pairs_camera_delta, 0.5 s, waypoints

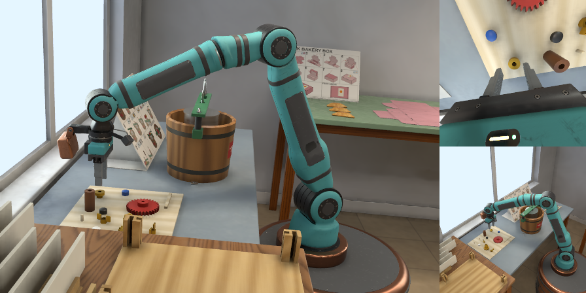R -355 95 1468, -8 95 32, -2 32 -95, 44. Base. Camera 645, 8 -95 -31

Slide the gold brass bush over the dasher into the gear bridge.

position x=-7 y=+36 z=+9 rotation rx=-0.2 ry=-0.3 rz=+0.2 | base forward=+0 left=+0 turn_left=+0.0
